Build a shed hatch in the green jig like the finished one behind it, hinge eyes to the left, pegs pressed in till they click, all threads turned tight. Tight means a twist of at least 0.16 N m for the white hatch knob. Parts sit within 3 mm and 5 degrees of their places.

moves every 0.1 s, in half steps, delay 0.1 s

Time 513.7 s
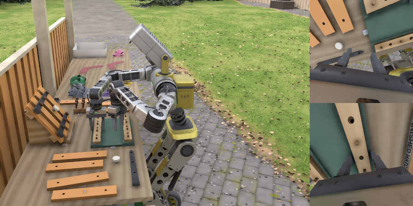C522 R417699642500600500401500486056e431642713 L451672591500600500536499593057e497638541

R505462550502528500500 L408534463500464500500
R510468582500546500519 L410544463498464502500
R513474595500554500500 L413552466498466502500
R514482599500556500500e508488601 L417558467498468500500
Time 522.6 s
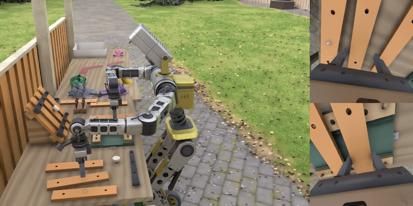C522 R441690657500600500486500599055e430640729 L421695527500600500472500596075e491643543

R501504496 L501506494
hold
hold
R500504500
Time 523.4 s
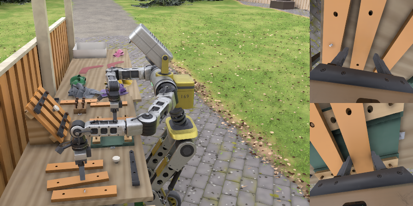C522 R441694657500600500486500599055e430642728 L421696526500600499472501596075e491643543

R498516502
hold
hold
hold
R500502502500500500517 L500518500
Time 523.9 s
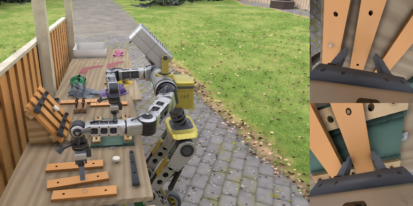C522 R441696657500600500486500599055e430643728 L421696526500600499472501596075e491643543

R500498502 L500534502502498500500
R500478502e498480502 L500538502
R498458509 L500530500
R491462543 L500518500
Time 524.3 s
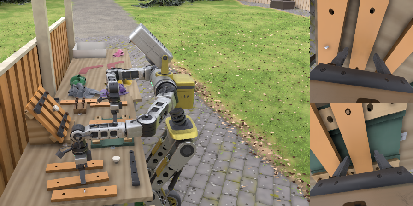C522 R441693657500600500485500599072e430640729 L421702527500600500471500596075e491645544

R483478582500500500503 L500510500500500500460
R479490601 L500504500498500500460
R480498605 L500498502498500500460
R480502605 L504482507500500500490e509484496
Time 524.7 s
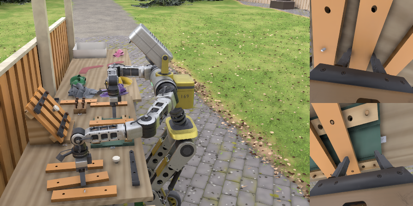C522 R437688675500600500486500599075e435639750 L421704527500600500471500596055e491646544

R480504603502502500500 L506462519500502500490e513478493
R480504603 L513454548500504502490
R480504605 L521458575
R480504605 L528464588500504500500
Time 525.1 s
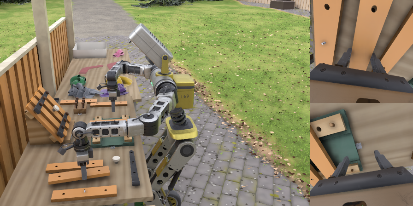C522 R434689696500600500486500599075e444639767 L423698532500600500473500596055e495642542

R480504603 L529470592
R480504603 L529478594502504500500
R480504605 L529482594502506500500
R478504605500502500500 L527484594
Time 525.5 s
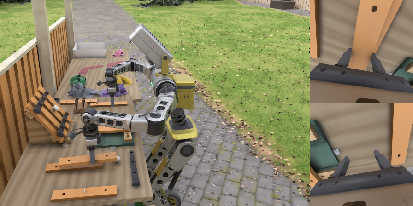C522 R429690722500600500486500599075e465639787 L430691555499600500476500597055e501641540

R477504601 L527486596502504498500
R481512592 L527486596502506498500
R485518581 L527486594500504500500
R489522560 L529486594500504500500
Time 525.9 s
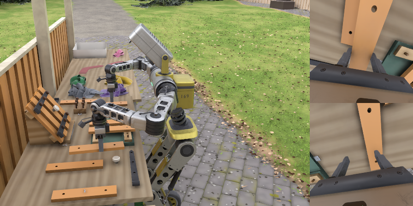C522 R425692743500600500487500599075e479638793 L436687576500600500480500598055e498641541

R492524539 L529490596502506500500e467498509
R496514519 L527494594e458494513
R499504506 L527500592500504500500e449504519
L525508585500504500500e449510521
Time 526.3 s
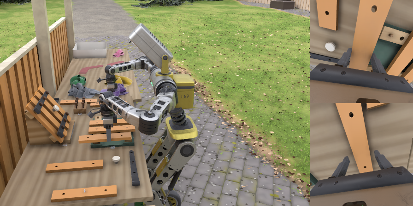C522 R423696751500600500487500599075e481639794 L443686597500600500483500598055e489641544

L522516573502504500500
L516522556
L510522537500502500500
L506514517
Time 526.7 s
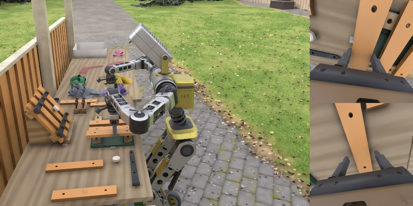C522 R423696751500600500487500599075e481638794 L447689610500600500485500599055e482643548

hold
hold
hold
hold
L496504499
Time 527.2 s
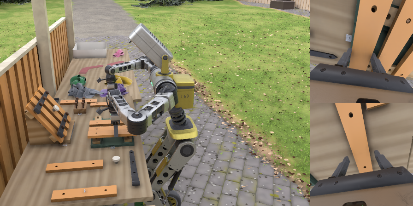C522 R423696751500600500487500599075e481638794 L448691612500600500486500599055e481644549

L493508497
L498512498
L500516500
L500518498500500500500
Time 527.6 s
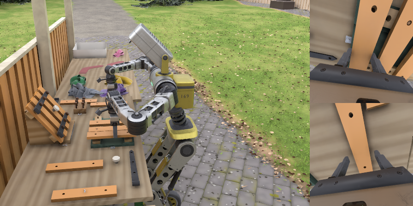C522 R423696751500600500487500599075e481638794 L447693612500600500485500599055e481645549

L500516498
L500508500
hold
hold
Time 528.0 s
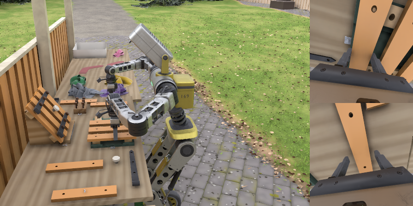C522 R423696751500600500487500599075e481638794 L447696612500600500485500599055e481646549

R498520498 L500500500500500500517
R498538498 L500496500
R498538500 L500478498
R500528500 L498460490
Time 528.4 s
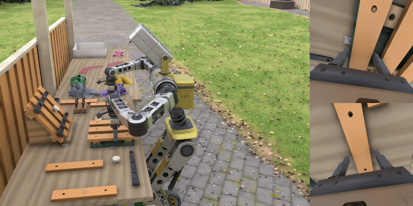C522 R423701751500600500487500599075e480640794 L447695612500600500485500599072e481646549

R500518500 L494464454
R500510500500500500460 L489478414500500500503
R500504498500500500460 L487490396
R500498498500500500460 L487498394
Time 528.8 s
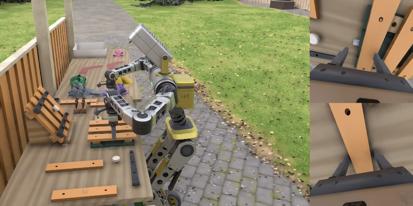C522 R423704751500600500487500599055e480640794 L445688599500600500485500599075e493642543

R502480491500500500490 L487502394
R505462476500498500490 L486502392
R512460444500498500490e476492493 L486500392
R518466414e455492483 L486502392
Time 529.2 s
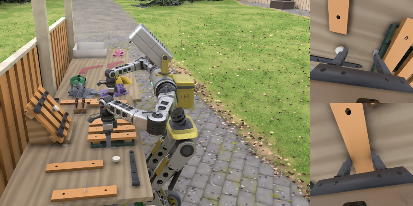C522 R424699747500600500487500599055e478639793 L442688575500600500485500599075e506640539

R521468401e443500474 L486502392
R523470399e435500467 L486502392
R523472399 L487502394
R521472399 L487502394
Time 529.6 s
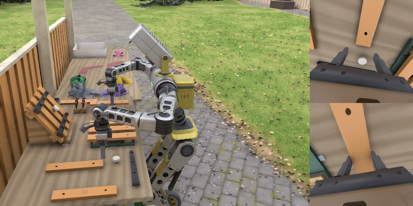C522 R428693728500600500486500599055e467639788 L439688554500600500485500599075e510639539

R521470399 L487502394
R523472399 L487502394
R522480397 L484502393e470498503
R523490399 L485502395
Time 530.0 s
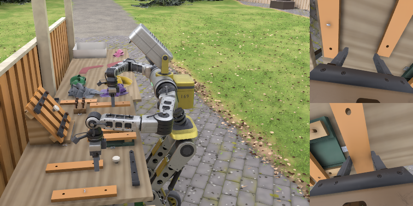C522 R433686702500600500486500599055e446638770 L436689528500600501485499599075e506640539

R520504405 L485508405
R517516418 L488516419
R513522440e473508442 L491522441
R508522461e484502467 L492522463
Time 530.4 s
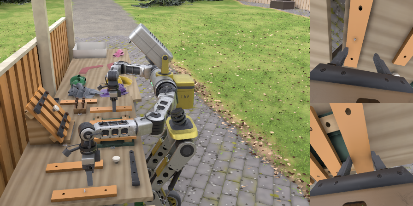C522 R437688682500600500486500599055e436639753 L434692508500600501485499599075e496640542

R504514483e494504481 L494514483
R501504496500498500500 L497504495
hold
hold
